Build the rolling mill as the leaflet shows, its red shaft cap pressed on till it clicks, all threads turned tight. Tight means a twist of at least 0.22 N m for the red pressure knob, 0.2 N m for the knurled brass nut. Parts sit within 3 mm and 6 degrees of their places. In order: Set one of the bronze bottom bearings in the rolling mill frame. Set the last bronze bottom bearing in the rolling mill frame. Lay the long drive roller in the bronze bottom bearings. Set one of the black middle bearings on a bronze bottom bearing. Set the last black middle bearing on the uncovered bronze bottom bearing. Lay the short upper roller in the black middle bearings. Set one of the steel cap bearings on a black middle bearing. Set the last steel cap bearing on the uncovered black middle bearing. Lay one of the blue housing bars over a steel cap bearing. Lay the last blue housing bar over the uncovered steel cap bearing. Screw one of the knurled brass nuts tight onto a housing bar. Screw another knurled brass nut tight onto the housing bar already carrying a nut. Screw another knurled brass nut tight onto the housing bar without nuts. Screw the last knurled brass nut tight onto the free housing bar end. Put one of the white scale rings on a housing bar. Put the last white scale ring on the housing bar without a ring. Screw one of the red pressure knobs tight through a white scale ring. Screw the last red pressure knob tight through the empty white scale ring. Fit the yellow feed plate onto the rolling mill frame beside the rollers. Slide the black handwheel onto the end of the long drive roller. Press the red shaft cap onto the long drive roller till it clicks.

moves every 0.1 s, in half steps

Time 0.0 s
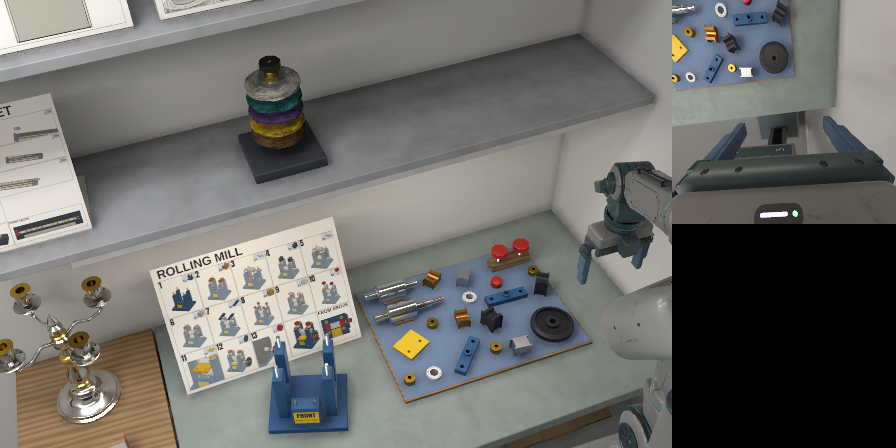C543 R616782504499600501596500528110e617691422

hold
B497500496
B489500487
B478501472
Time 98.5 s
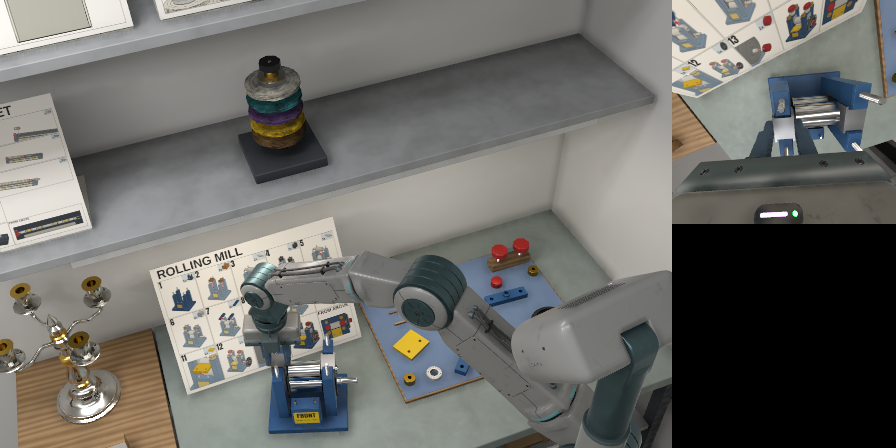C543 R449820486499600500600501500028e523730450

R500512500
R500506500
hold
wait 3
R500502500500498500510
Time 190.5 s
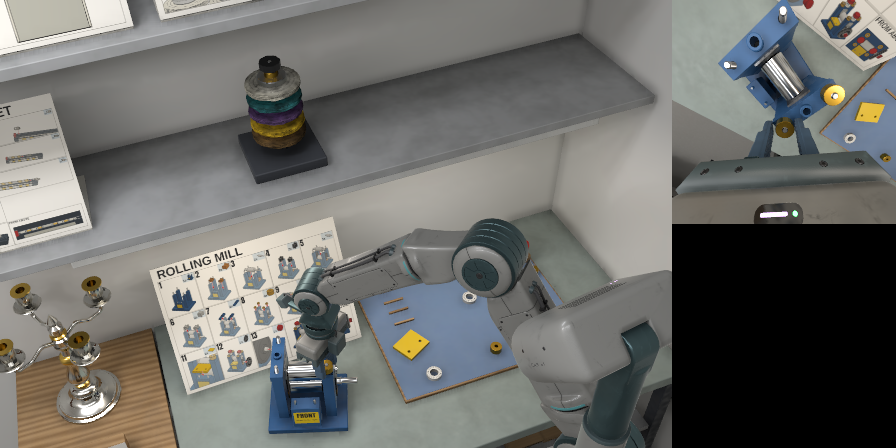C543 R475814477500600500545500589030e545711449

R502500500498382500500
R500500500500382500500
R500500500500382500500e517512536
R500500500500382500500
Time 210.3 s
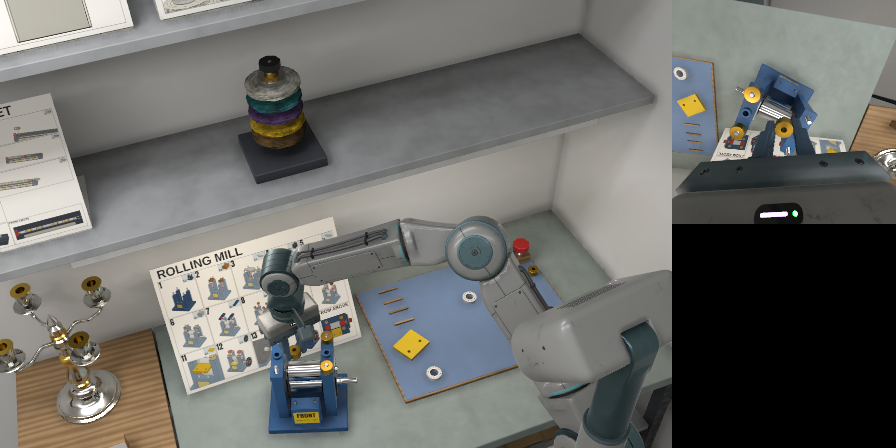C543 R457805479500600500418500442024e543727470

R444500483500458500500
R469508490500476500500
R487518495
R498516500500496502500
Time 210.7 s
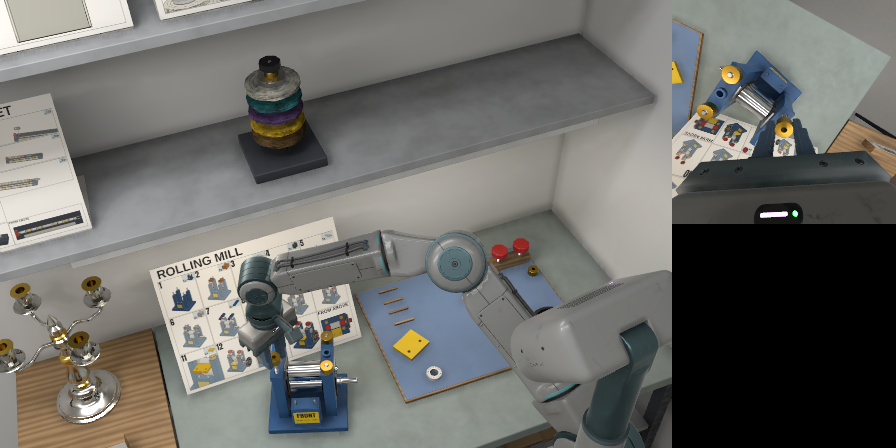C543 R449806477500600500432500427024e536732469

R500508500
hold
R500500500
R500500500
hold
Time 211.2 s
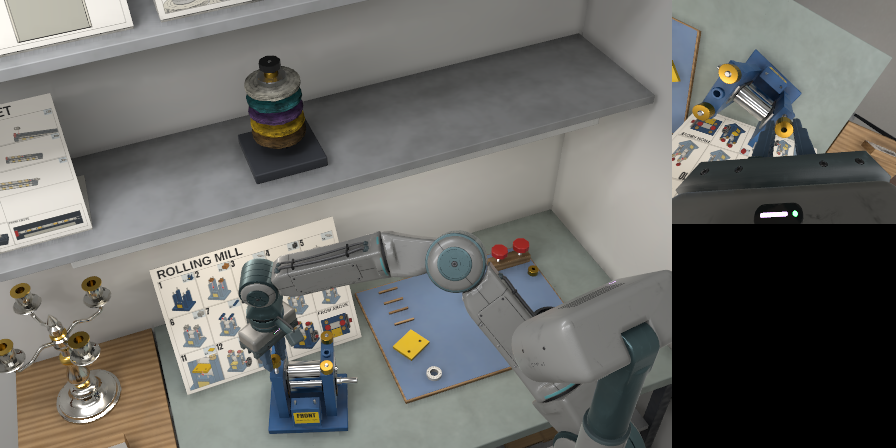C543 R449808477499600499433499426024e536733470

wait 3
R500500500
R502504498
R502506498
R502506498502500498500
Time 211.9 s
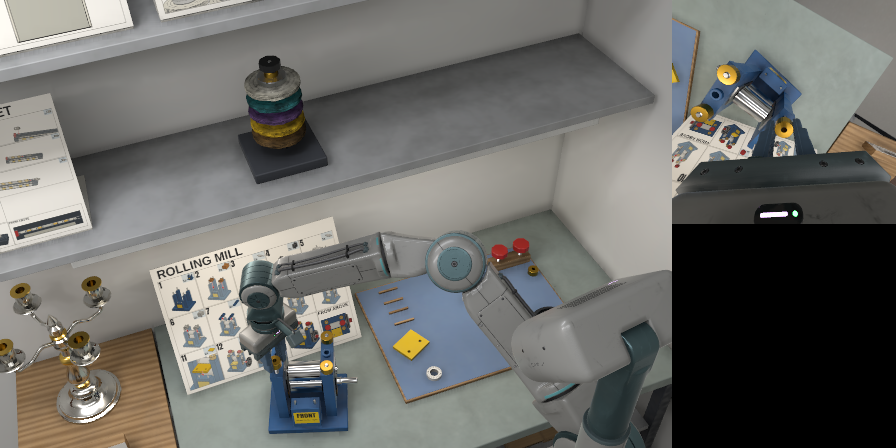C543 R449808477499600499432499426024e536733470

R500506500
R500508498
R502510500
R502512500
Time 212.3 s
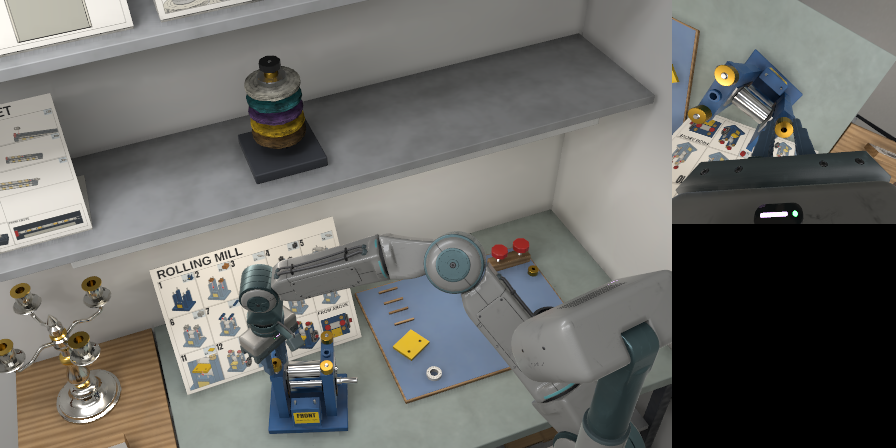C543 R450810477500600500433500426024e535733470

R500512500
R500510500
R500510500
R502510500
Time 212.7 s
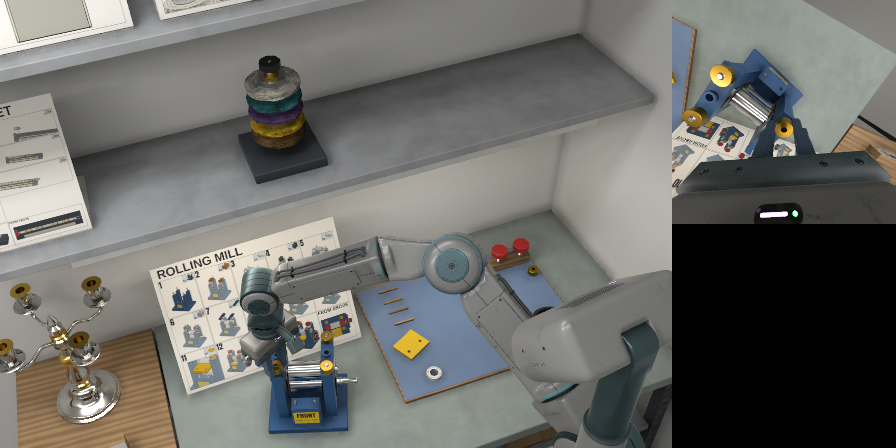C543 R450813477500600500432500426024e535734470

R500510500
hold
hold
R500502500500546500500
R500500500500590500500e496490487
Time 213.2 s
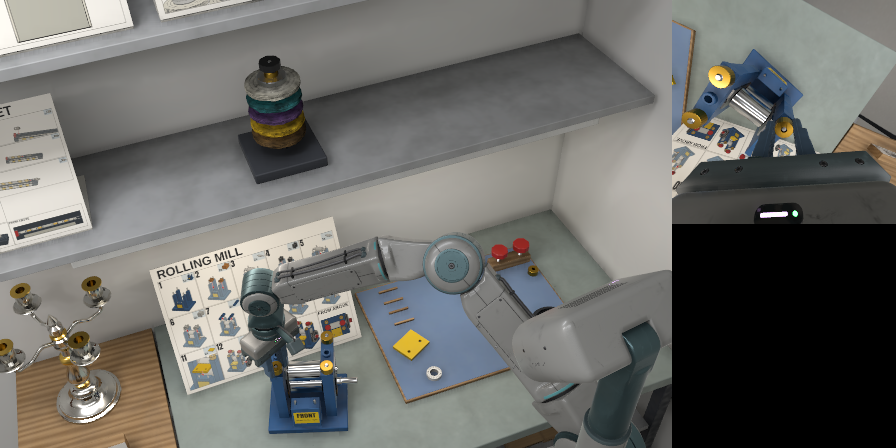C543 R450813477500600500426500433024e535734470

R500500500500616500500
R500500500500618502500
R500500500500618500500
R500500500500618500500
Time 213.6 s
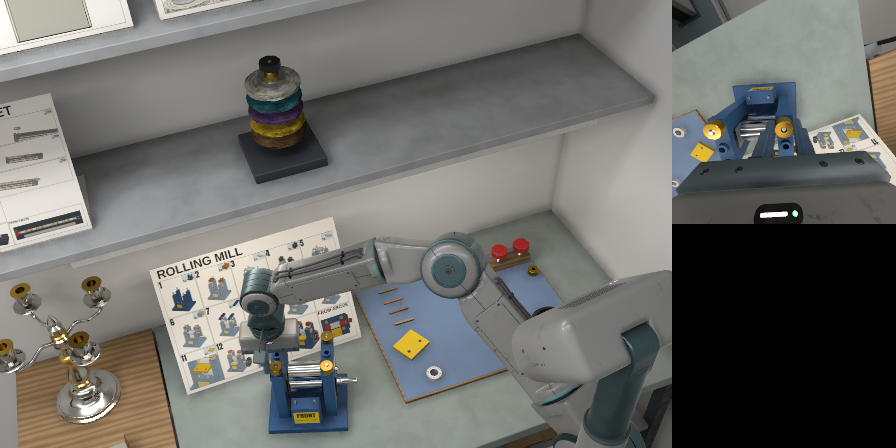C543 R449813477500600500400500508024e533731465

R500500500500618500500
R500500500500618500500
R502500500500618500500
R502500500502618500500
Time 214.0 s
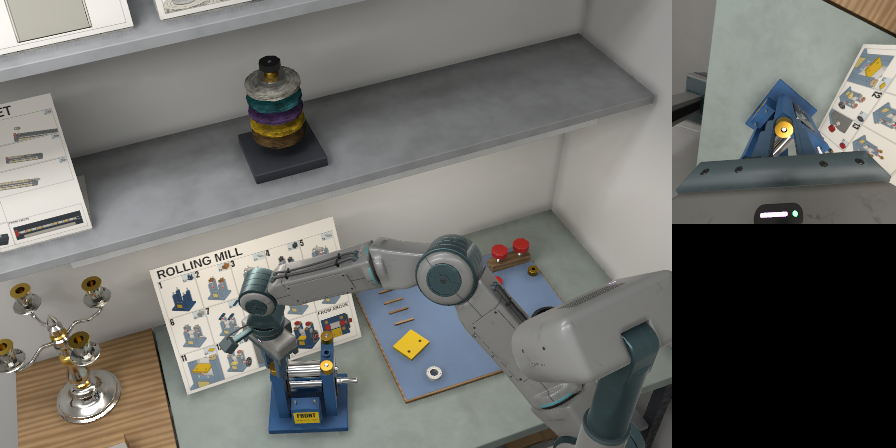C543 R449813477499600500438500578024e532728459

R502500500502618500500
R502500500500618500500
R502500500500620500500
R502500500500620500500
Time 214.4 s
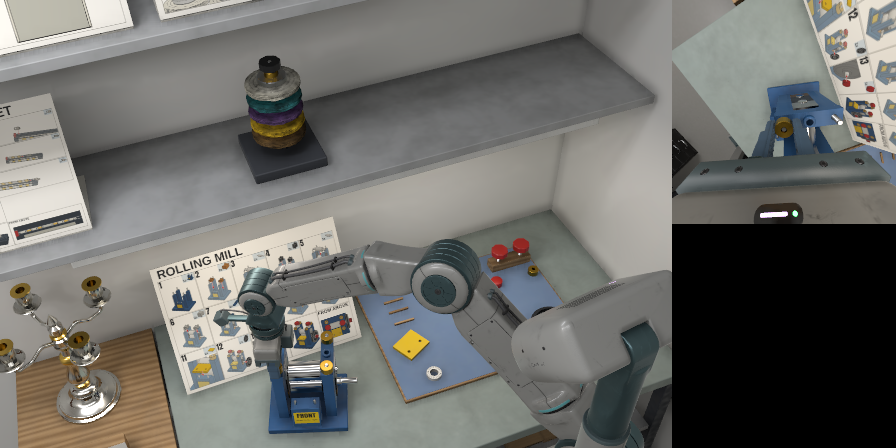C543 R449813477499600500515500599024e529725454

R502500498500618500500
R502500498500618500500
R502500498500618500500
R502500498500618500500
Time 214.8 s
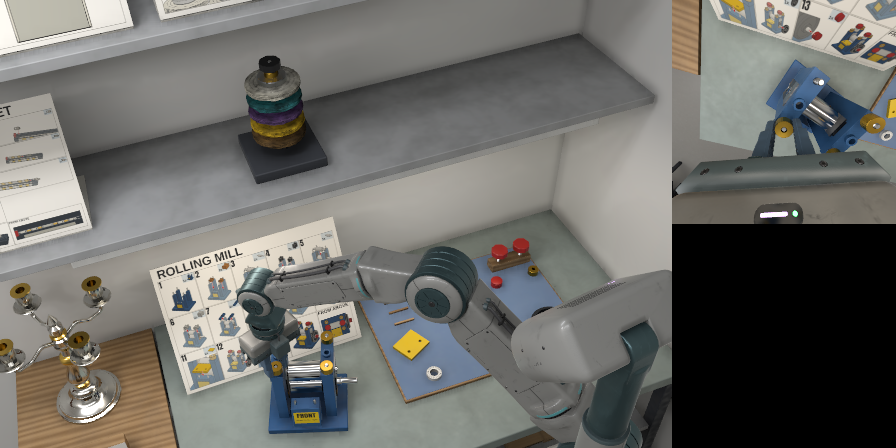C543 R449813477499600500583501556024e527724448

R502500498500618500500
R502500498500618500500
R502500498500618500500
R502500498500618500500
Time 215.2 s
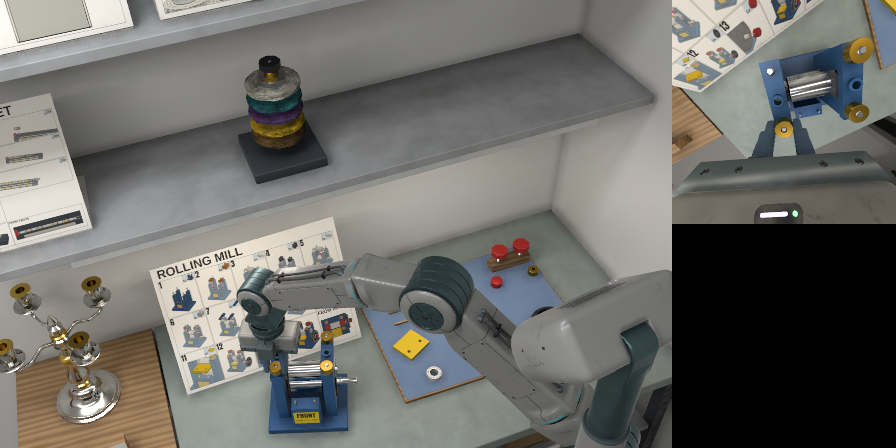C543 R449813477499600500597501478024e524724442

R502500498502618500500
R502500498502618500500e490500478
R502500498500618500500
R502500500500610500500
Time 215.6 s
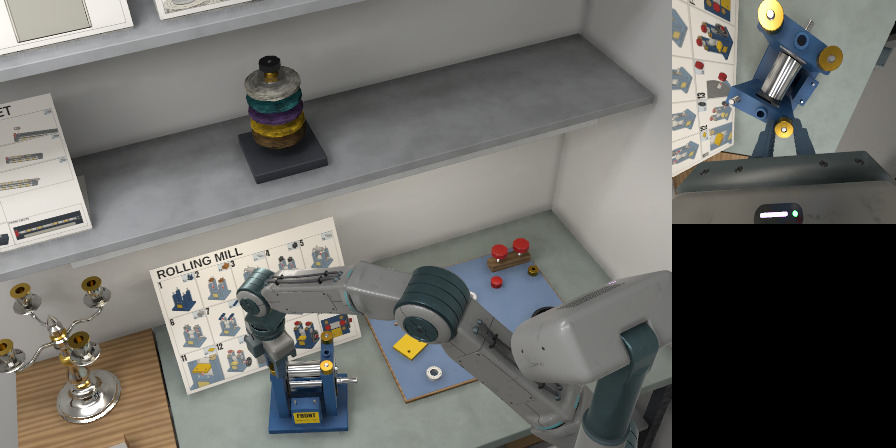C543 R449813477499600500550500413024e522724438

R502500500500572500500
R502500500500530500500
hold
hold
